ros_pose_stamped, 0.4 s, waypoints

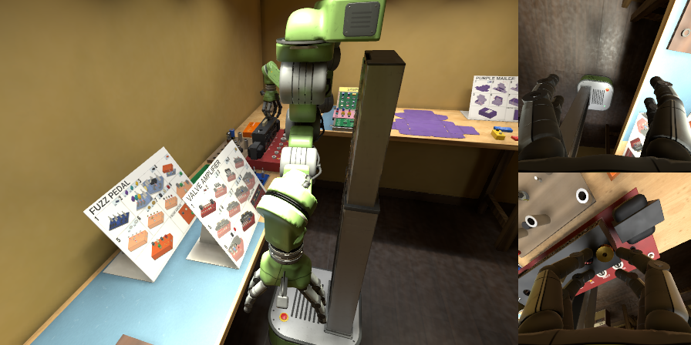R 369 -571 189, -3 2 -100, -51 -86 0, 32, tips 18 -24 146, 18 24 147, -18 24 146, -18 -24 146. L 45 573 204, 0 0 -100, 99 12 0, 126, tips 18 74 147, 18 -74 147, -18 -74 147, -18 74 147. Base. Camera -24 904 722, 27 -81 -51, -96 -29 -4
right_pose: {position: {x: 0.3686, y: -0.5712, z: 0.1888}, orientation: {x: -0.964, y: 0.266, z: 0.017, w: 0.005}}
right_gripper: {position: 0.0323}
right_thumb: {thumb_x: 0.0183, thumb_y: -0.0242, thumb_z: 0.1464}
right_index: {index_x: 0.0184, index_y: 0.0242, index_z: 0.1468}
right_middle: {middle_x: -0.0184, middle_y: 0.0240, middle_z: 0.1464}
right_ring: {ring_x: -0.0184, ring_y: -0.0238, ring_z: 0.1463}
left_pose: {position: {x: 0.0448, y: 0.5730, z: 0.2039}, orientation: {x: -0.665, y: -0.747, z: -0.001, w: 0.000}}
left_gripper: {position: 0.1261}
left_thumb: {thumb_x: 0.0184, thumb_y: 0.0740, thumb_z: 0.1466}
left_index: {index_x: 0.0184, index_y: -0.0741, index_z: 0.1465}
left_middle: {middle_x: -0.0184, middle_y: -0.0741, middle_z: 0.1465}
left_ring: {ring_x: -0.0184, ring_y: 0.0741, ring_z: 0.1465}
base: {forward: 0.0000, left: 0.0000, turn_left: 0.000}

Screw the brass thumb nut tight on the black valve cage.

right_pose: {position: {x: 0.3676, y: -0.5734, z: 0.1888}, orientation: {x: -0.976, y: 0.216, z: 0.018, w: 0.004}}
right_gripper: {position: 0.0322}
right_thumb: {thumb_x: 0.0183, thumb_y: -0.0241, thumb_z: 0.1464}
right_index: {index_x: 0.0184, index_y: 0.0241, index_z: 0.1469}
right_middle: {middle_x: -0.0184, middle_y: 0.0241, middle_z: 0.1463}
right_ring: {ring_x: -0.0184, ring_y: -0.0232, ring_z: 0.1463}
left_pose: {position: {x: 0.0451, y: 0.5729, z: 0.2040}, orientation: {x: -0.665, y: -0.747, z: -0.001, w: 0.000}}
